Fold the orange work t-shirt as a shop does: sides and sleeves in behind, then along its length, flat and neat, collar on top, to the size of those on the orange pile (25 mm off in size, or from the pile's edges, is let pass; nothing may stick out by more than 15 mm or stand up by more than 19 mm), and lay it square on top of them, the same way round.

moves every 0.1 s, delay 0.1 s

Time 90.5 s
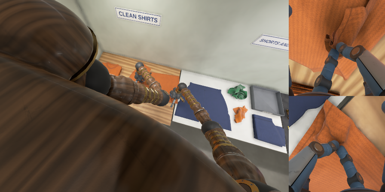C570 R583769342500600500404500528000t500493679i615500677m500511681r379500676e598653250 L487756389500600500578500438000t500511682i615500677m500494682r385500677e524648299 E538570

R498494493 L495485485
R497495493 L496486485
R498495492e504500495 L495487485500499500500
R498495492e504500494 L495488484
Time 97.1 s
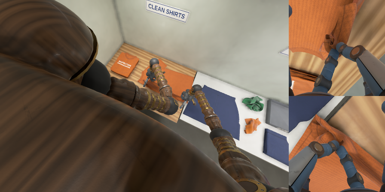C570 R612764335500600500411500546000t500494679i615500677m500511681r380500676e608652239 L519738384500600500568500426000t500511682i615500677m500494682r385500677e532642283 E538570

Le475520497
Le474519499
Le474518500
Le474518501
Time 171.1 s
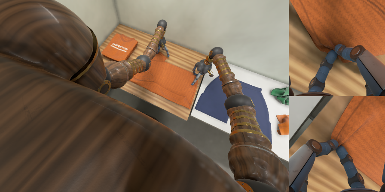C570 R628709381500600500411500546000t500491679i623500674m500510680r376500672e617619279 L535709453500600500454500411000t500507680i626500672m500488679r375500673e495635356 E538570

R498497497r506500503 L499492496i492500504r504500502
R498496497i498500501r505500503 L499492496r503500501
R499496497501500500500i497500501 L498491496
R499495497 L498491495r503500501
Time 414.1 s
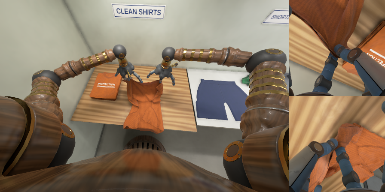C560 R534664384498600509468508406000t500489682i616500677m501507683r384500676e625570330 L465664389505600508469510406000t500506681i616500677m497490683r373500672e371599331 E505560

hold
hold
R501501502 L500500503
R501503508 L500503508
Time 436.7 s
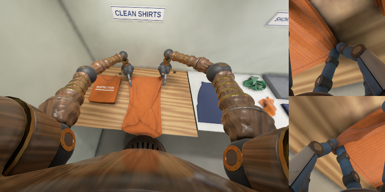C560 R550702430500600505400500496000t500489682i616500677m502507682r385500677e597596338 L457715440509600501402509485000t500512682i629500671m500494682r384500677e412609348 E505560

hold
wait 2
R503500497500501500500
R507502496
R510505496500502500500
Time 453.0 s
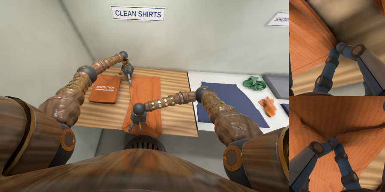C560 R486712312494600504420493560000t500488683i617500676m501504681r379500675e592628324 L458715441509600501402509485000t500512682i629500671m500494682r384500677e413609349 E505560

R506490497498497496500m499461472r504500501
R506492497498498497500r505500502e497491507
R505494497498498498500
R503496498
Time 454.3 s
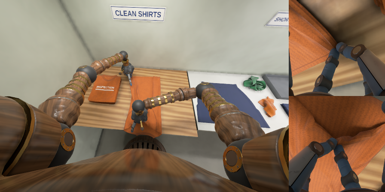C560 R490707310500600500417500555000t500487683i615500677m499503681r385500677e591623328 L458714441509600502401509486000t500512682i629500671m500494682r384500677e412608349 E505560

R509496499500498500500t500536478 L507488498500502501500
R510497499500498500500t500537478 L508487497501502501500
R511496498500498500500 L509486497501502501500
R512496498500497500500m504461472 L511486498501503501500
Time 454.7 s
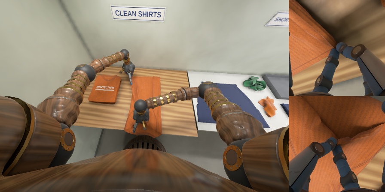C560 R493706310500600500415500552000t500487684i615500677m496503680r385500677e594621328 L461709440507600502401507489000t500512682i629500671m500494682r384500677e411606349 E505560

R513496498500497500500 L514486498501503501500
R513496498500497500500 L515487497500503501500
R513496498500497500500 L517488498501503501500
R514496498500497500500 L518490498501503501500
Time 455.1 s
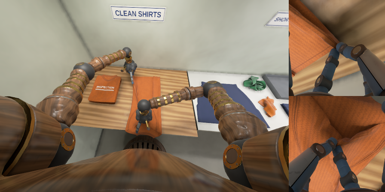C560 R498704310499600500413500548000t500487684i615500677m496503680r385500677e600619327 L466704440506600503400506493000t500512682i629500671m500494682r384500677e411604351 E505560

R514497498500496499500 L519492498501503502500e517494507
R514498499500496499500 L521494498501503502500e519493507
R514499499500497500500 L520496498501503501500
R514499498500497500500 L519498498501503501500
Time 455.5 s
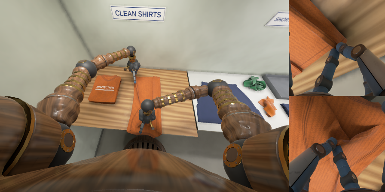C560 R504703310500600500410500543000t500487684i615500677m496503680r385500677e605615327 L474701440504600504400504498000t500512682i629500671m500494682r384500677e416601353 E505560

R513500499500497500500 L518500498501503501500
R512501499500497500500 L516502499501503501500
R510502499e509491500 L515503499501502501500
R509501499500498500500e508492500 L514502499501502501500
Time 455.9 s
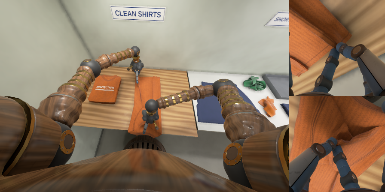C560 R510704309500600500408500539000t500487684i615500677m496503680r385500677e610612325 L482701440502600505400502502000t500512682i629500671m500494682r384500677e421601354 E505560

R508501499500498500500 L512502498501502501500
R508501499500498500500 L510502499
R506501500500498499500 L509502499501501500500
R505501500 L506501499
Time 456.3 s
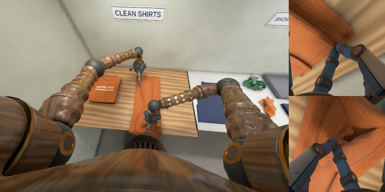C560 R513704309499600500407499537000t500487684i615500677m496503680r385500677e613610325 L488703440501600506400501505000t500512682i629500671m500494682r384500677e427602354 E505560

L502500498501501500500
hold
hold
L500499499
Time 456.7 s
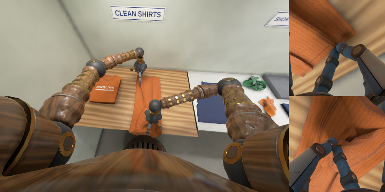C560 R515705309500600500407500536000t500487684i615500677m496503680r385500677e614609325 L489703440501600507400500506000t500512682i629500671m500494682r384500677e428602354 E505560

hold
hold
R499500499
hold
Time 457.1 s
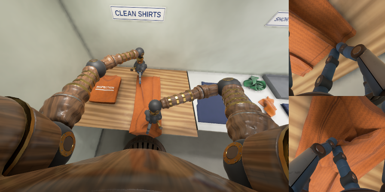C560 R515705309500600500407500536000t500487684i615500677m496503680r385500677e614609325 L489703440501600507400501506000t500512682i629500671m500494682r384500677e428602354 E505560

hold
hold
R502501499500498502500 L502500498500500501500
R504502500501497504500 L504501499500500502500
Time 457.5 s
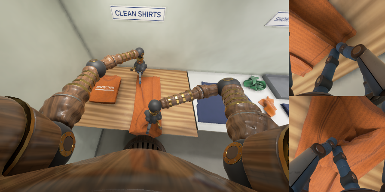C560 R514705309500600500407500535000t500487684i615500677m496503680r385500677e614609325 L489703440501600507400500506000t500512682i629500671m500494682r384500677e428602354 E505560

R505503500502496505500 L507503499501501502500
R507504501502494506500 L508503499502501503500
R507505501502493507500 L509505498502501503500
R508506502502493508500 L510505499502501503500
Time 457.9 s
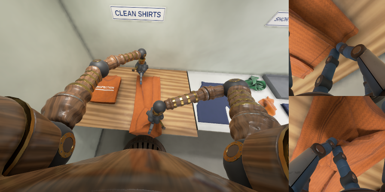C560 R517707310492600502404491528000t500487684i615500677m496503680r385500677e620608321 L492705440497600509400496507000t500512682i629500671m500494682r384500677e432603355 E505560

R508507501502493508500 L510507499501501503500
R507508502502493509500 L511507499502501503500
R506508502502492509500 L509508499502500504500
R505508502502492508500 L507509498502501504500
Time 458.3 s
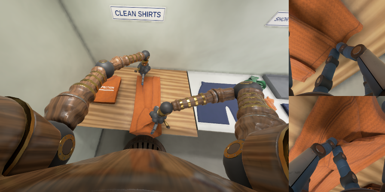C560 R519710312479598503404478517000t500487684i615500677m496503680r385500677e630604315 L497709440493599511401492508000t500512682i629500671m500494682r384500677e440604355 E505560

R504508502502494507500 L506509498502501503500
R503507502502495506500 L504507499
R502505501501495505500 L503505498501501502500
R501504500501496504500 L501504498
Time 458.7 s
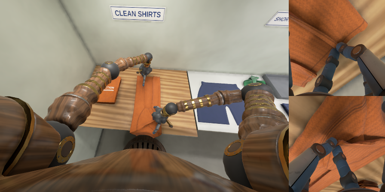C560 R521714313469595503405468507000t500487684i616500677m495502680r385500677e636602310 L499713440489599513401487509000t500512682i629500671m500495682r384500677e447605354 E505560

R500502500t500537477 L501502498501500501500
L499499499
hold
R499500499500500500500
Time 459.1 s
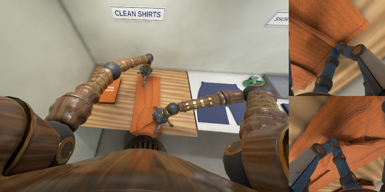C560 R521714313466594503406466504000t500487684i615500677m495503680r385500677e637601309 L500714440487598514401486509000t500512682i629500671m500495682r384500677e449606353 E505560

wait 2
R499499499
hold
R498499499 L498499498
hold
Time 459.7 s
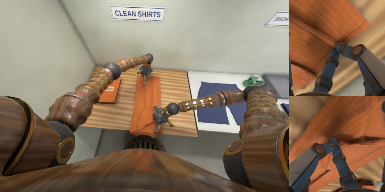C560 R521714313466594503406466504000t500487684i615500677m494503680r385500677e637601309 L500714440487598514401486509000t500512682i629500671m500495682r384500677e449606353 E505560

hold
hold
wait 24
R501500500500499500500
R503500501501498501500 L499499498
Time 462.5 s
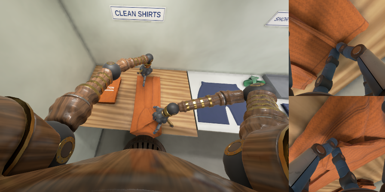C560 R521714313466594503406465504000t500488684i615500677m493502680r385500677e637601309 L500714440487598514401486509000t500512682i629500671m500495682r384500677e449606353 E505560

R505500502501498502500 L500500498
R506501503501498502500 L501501498
R505500503501498501500 L501500498
R504500502501498501500 L501500498
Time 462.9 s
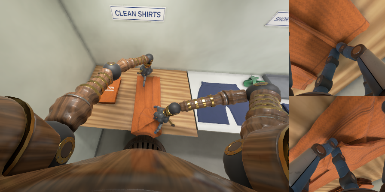C560 R523715314463593503407463501000t500488684i615500677m492502680r385500677e639598308 L500714440487598514401486509000t500512682i629500671m500495682r384500677e450606353 E505560

hold
hold
Rt500536478
hold
hold
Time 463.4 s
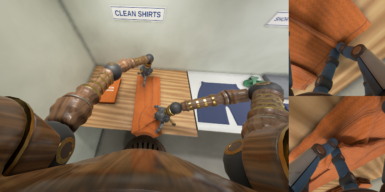C560 R524715315462593503407462499000t500489684i615500677m491502680r385500677e640597308 L501715440487598514401486509000t500512682i629500671m500495682r384500677e451606353 E505560

R500499499t500534479i502500499m509464474r498500499 Lt500471480i501500499m500539473r499500499
Rt500518489i512500494m509480486r488500494 Lt500482488i505500496m500523485r488500494
R500499499t500501493i520500488m510506498r479500489 L499498499t500499495i514500489m500499496r477500486
R501499499t500493495i525500484m511517501r477500486 Lt500508498m500488499r479500487
Rt500489497i519500486m513521500r484500489 Lt500509498m500480500r484500489
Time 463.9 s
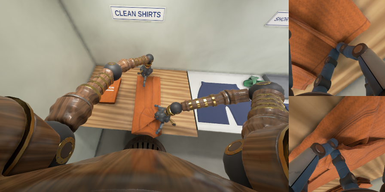C560 R524715315462593503407462499000t500489682i626500671m489501678r373500671e640597308 L501715440487598514401486509000t500512680i630500670m500493682r373500671e451606353 E505560

R500499498t500490498m510520500 L499498498t500508500i507500494m500484498r490500492
R500499498t500496500i503500497m502509500r495500496 Lt500502500m500494499r494500495
R501499499t500501500i503500497m499501501r495500496 L499498498i504500497m500501499
Rt500502501i503500497r496500496
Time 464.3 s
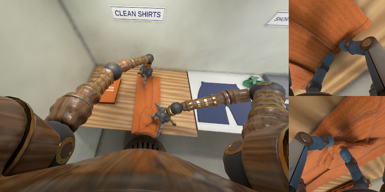C560 R525715315462593503407462499025t500478678i641500662m502523678r358500661e641596308 L501715440487598514401486509023t500521678i638500665m500478679r356500659e451606353 E505560

R500499499i503500497 L500498498i505500496r499500499
Ri503500497r497500497 Li505500496
Ri503500497r497500497 Li505500495
Ri503500497
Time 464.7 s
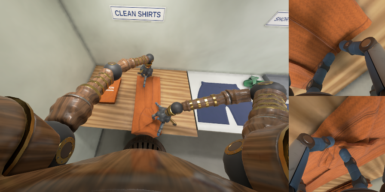C560 R526714315462593503407462499021t500480679i639500663m501520679r357500660e641596307 L501714440487598514401486509021t500520679i643500661m500480679r354500657e451606353 E505560

Ri503500497r495500496 Li504500496
Rt500498500m499502500 Lt500502500m500498500
R500495499500500499500t500493500i505500496m499507500r497500497 L498498498t500507500m500492500
R501490498501499498500t500488500i506500495m500512500 L498497498t500512500m500488500
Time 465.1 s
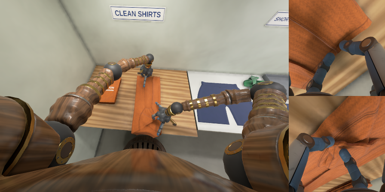C560 R526714315463593503407463499023t500479679i637500665m500521679r354500657e641596307 L501714440487598514401486509023t500522679i642500661m500479679r354500657e451606353 E505560

R502487498501498497500i506500495 L499495499500500499500
R502485499500498496500i505500496 L499495498i505500496e505496501
R502483501500498496500i505500496 L498495498e504496501
R503483503501497496500i504500496 L498494499500499499500i503500497
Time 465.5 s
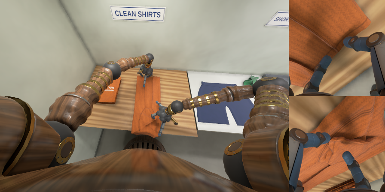C560 R527708315467594503406467497045t500468679i643500661m500532679r354500657e640591310 L501713440488598514401486509045t500532679i645500659m500468679r354500657e450605353 E505560

R504483505501496496500 L498494498
R504483509501495496500i503500497 L499493498500499499500
R505484512501494496500i503500497 L499493497
R505485516501493496500 L498493498
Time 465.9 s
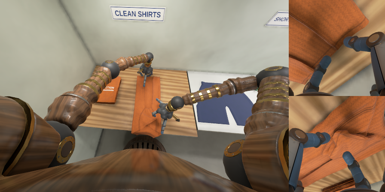C560 R530701318472596503404473490045t500468679i642500661m500532679r354500657e638581316 L501711440489598513401487508045t500533679i646500657m500468679r354500657e448604354 E505560

R505486521501493496500e480460523 L498493498500499499500
R506487525501493495500i503500497 L498492498
R506489530501493495500e480467518 L497492498500499499500e503499501
R506491533501492495500i503500497e489482509 L497492497500499498500e496498502
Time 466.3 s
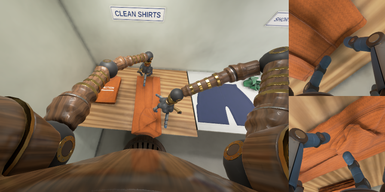C560 R533696328478598501404479479045t500468679i641500662m500532679r354500657e631565325 L500709440489599513401488507045t500533679i646500657m500468679r354500657e445603354 E505560

R507492535502492495500i503500497e489485508 L497491497500497498500
R507493537502492495500i503500497e489488508 L496490498500494498500
R506493539502491496500i503500497e492498505 L496490497500492498500
R506495538502490497500e493497505 L495492496500490497500
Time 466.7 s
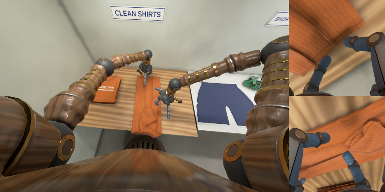C560 R536692345485599501407486466045t500468679i638500664m500532679r354500657e626557328 L500704439491599513400491500045t500533679i646500657m500468679r354500657e440601355 E505560

R506495537502490497500e488494508 L494491497501490497500
R505496537502490497500e487493509 L494491496501490497500
R504496537502490498500 L492491496500489497500
R503497536503489498500i506500495 L492491497500489497500
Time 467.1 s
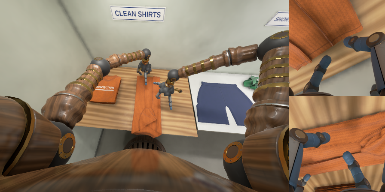C560 R540691362489599501413491452045t500468679i637500665m500532679r354500657e622555331 L497701438493599513401495484045t500533679i646500657m500468679r354500657e434600355 E505560

R503498535503489497500 L493492497500489497500
R503498535502490497500i505500496e486504509 L493492497500489497500
R503499534502490498500i505500496e484505510 L492493497500489497500
R501500534502490498500i505500496 L491493497500490497500
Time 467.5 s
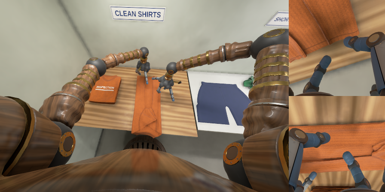C560 R541690378492600502422495438045t500468679i640500663m500532679r354500657e618554334 L494698437496599512406500467045t500533679i646500657m500468679r354500657e428600355 E505560

R501500533503490497500i505500496 L492494498500490497500
R501501532503490497500 L492495498500490497500
R500501532503490498500e484512509 L492495498500490497500
R500502531502491498500i502500498e483512509 L492496499500490497500
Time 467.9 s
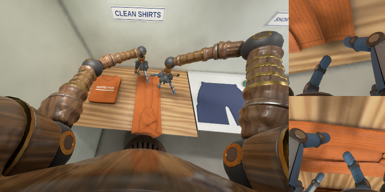C560 R542691393495600504433500426045t500468679i644500659m500532679r354500657e612558337 L491696437499599512412504453045t500533679i646500657m500468679r354500657e423601354 E505560

R499502531502491498500e484515508 L493497499500490498500
R500502530502491499500e484517508 L493497500501491498500
R499503528502492499500 L493498501500490497500
R499502528502492499500 L493498501499488497500
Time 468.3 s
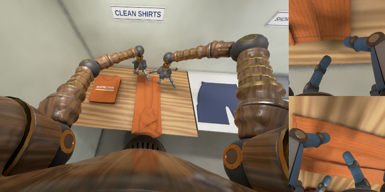C560 R543692407497600505444502417045t500468679i644500659m500532679r354500657e606562340 L488695437500599512420508440045t500533679i646500657m500468679r354500657e419601353 E505560

R499503527502492499500 L494499501499486497500e504501500
R500504525502493499500 L494499501499484497500e505501501
R498502523502494499500 L495499502499483498500e507502500
R499503521502494499500 L495500502498484498500e508503499
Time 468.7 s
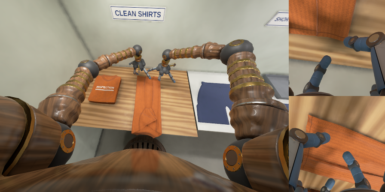C560 R542694419497600506454504411045t500468679i644500659m500532679r354500657e600569343 L486695438502599511437510423045t500533679i646500657m500468679r354500657e417602352 E505560

R499502520502494499500 L495501501498486497500e507503500
R500502519502495499500 L496501501499487497500
R499502517502495500500 L496500501499488498500
R499502515501495500500 L497500501499490499500
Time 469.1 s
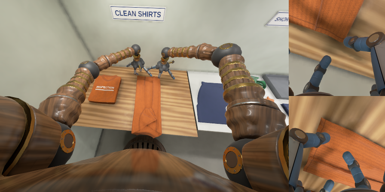C560 R542695429498600508462506408045t500468679i644500659m500532679r354500657e594574345 L484695439504600509455510411045t500533679i646500657m500468679r354500657e418603352 E505560

R499502512501496499500 L498500500499491499500
R499500511502497499500 L498500500500492498500
R500500506 L498499500500495499500
hold
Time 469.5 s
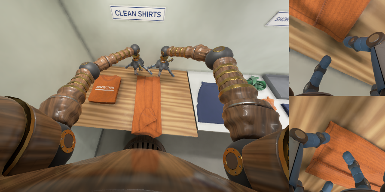C560 R542696434498600509468507406045t500468679i644500659m500532679r354500657e588578345 L483696440505600508468510406045t500533679i646500657m500468679r354500657e418605351 E505560

R500498499500500500500
hold
hold
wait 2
R501499498
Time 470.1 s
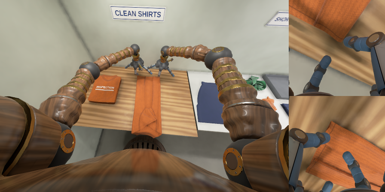C560 R542696435498600508468507406045t500468679i644500659m500532679r354500657e588579346 L483696440505600508468509406045t500533679i646500657m500468679r354500657e418605351 E505560

Re493501501 L501499499
hold
hold
hold
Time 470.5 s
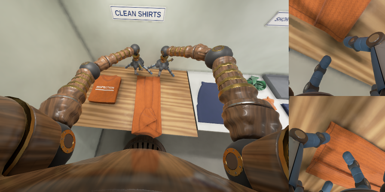C560 R542696435498600509468507406045t500468679i644500659m500532679r354500657e588578346 L483696440505600508468509406045t500533679i646500657m500468679r354500657e418605352 E505560

hold
B501500500
B507500500
B514500500
B517500500
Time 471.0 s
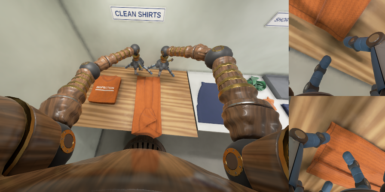C560 R542696435498600509468508406045t500468679i644500659m500532679r354500657e588578346 L483695441505600508468510406045t500533679i646500657m500468679r354500657e418605352 E505560

B513500500
hold
hold
hold
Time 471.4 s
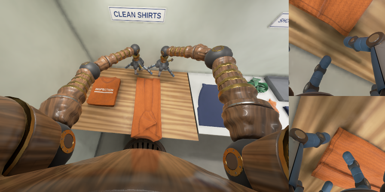C561 R542697433498600508468507406045t500468679i644500659m500532679r354500657e587578344 L483697439505600508468509406045t500533679i646500657m500468679r354500657e418604349 E505560

hold
R500500500
hold
hold
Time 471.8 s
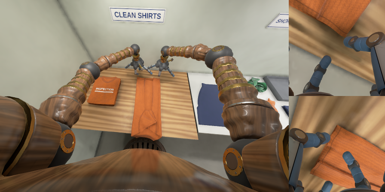C560 R542696435498600509468508406045t500468679i644500659m500532679r354500657e588578347 L483696441505600508468509406045t500533679i646500657m500468679r354500657e418605352 E505560

hold
L500497497
hold
R500500498 L500500498
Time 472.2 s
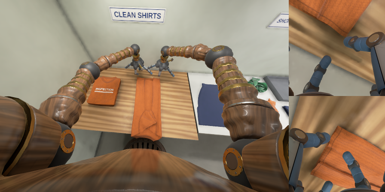C560 R542696434498600508468507406045t500468679i644500659m500532679r354500657e588578346 L483696440505600508468509406045t500533679i646500657m500468679r354500657e418605351 E505560

R500506499e493513501 L500506499e509507502
R500514499e494521501 L500514499e508515502
R500521499e494528500 L500521499e508521501
R500524499e493530500 L500524499e509523501
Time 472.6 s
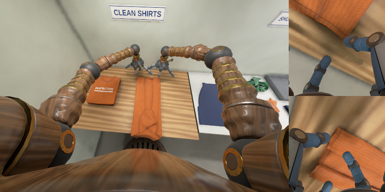C560 R542697435498600508468507406045t500468679i644500659m500532679r354500657e587577346 L483696441505600508468509406045t500533679i646500657m500468679r354500657e419604352 E505560

R500523498e493529500 L500523498e508522501
R500519498e494526500 L500520498e507521501
R500516498e495524501 L500517498e507520502
R500512498e496521501 L500513498e505518502
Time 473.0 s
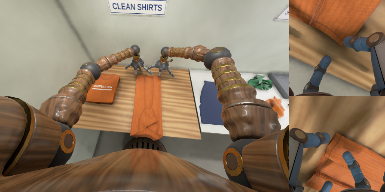C560 R542698435498600508468507406045t500468679i644500659m500532679r354500657e587578346 L483698440505600508468509406045t500533679i646500657m500468679r354500657e419604351 E505560

R501505499 Le505510502
R500500499
hold
hold
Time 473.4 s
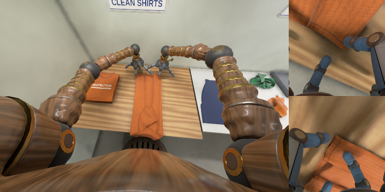C560 R542696435498600508468507406045t500468679i644500659m500532679r354500657e588577346 L483696440505600508468509406045t500533679i646500657m500468679r354500657e418605351 E505560

hold
R500500500499500500500t500503500i502500498m500497500 L501501498499500501500t500498500m500503500
R500501500497500500500t500504498m500495498r501500501 L502502497497500501500t500497499i499500501m500504498r501500501
R499503500496500500500t500510496i499500501m500485494r506500505 L502503497496500502500t500490496i494500505m500515494r505500505
